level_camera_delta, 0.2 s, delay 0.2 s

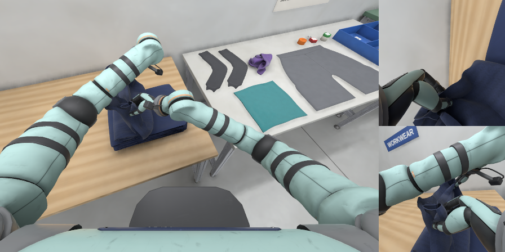R -199 385 292, -80 53 -26, -32 -2 95, 3, tips 13 30 105, 21 46 104, 3 44 108. L -273 383 492, -69 67 -26, 35 0 -94, 4, tips 14 -24 105, 16 -40 105, 4 -41 106. Base. Head 0 53. Camera 1375, 0 86 52, 100 0 0

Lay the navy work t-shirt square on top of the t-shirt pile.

R502501501500500500498t503533483i495485492m501484491 L502500500500500500496t501482495i500512495m500506497 B521444500
